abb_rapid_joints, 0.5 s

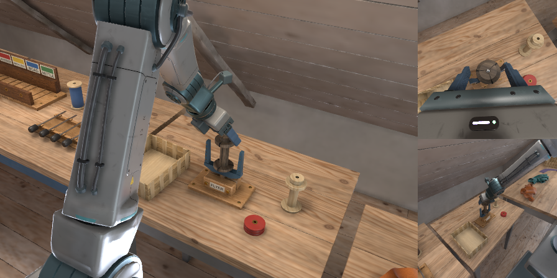R joints -11 20 15 118 -70 28 -84, 583 140 191, 59 -14 -80, -22 -98 0, 74. Torso joints 446. Camera -113 -314 720, 68 49 -55, 61 -79 4
MoveAbsJ [-11.0,20.1,14.7,118.0,-69.7,27.9,-84.1], vmax, fine, tool0;
g_MoveTo 74.0;
Set_torso [446.0];

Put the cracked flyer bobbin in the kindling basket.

MoveAbsJ [-12.3,21.9,13.1,118.7,-74.3,26.7,-78.9], vmax, fine, tool0;
